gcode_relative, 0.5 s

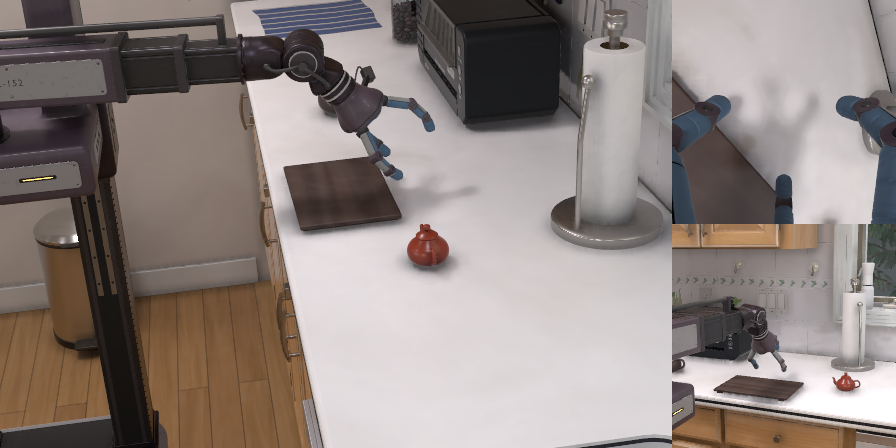R 123 746 75, -1 65 -76, 86 40 33, 104, tips 0 -60 147, 51 30 147, -52 30 146. Camera 1901 429 819, -89 10 -44, 14 99 -6

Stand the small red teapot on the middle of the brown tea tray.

G91 G1 X0.1 Y0.9 Z50.8 A0.2 B0.0 C0.0 S104.1
